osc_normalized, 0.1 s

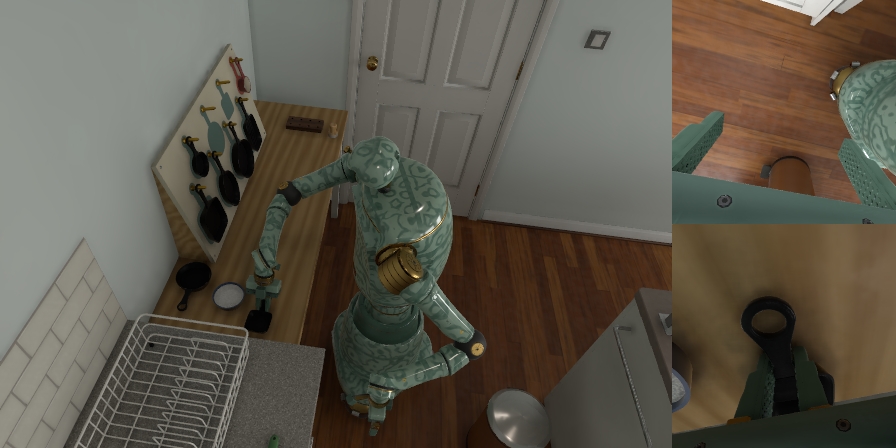R 489 93 795, 11 34 -94, -95 30 0, 19. L 159 457 696, 2 -1 -100, -24 -97 0, 110. Base. Camera 420 1010 2218, -12 -67 -73, -99 14 4

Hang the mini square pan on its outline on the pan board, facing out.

[0.001, 0.001, 0.016, 0.001, -0.001, 0.007, 1.00, 0.000, 0.000, 0.000, 0.000, 0.000, 0.000, -1.00, 0.000, 0.000, 0.000]
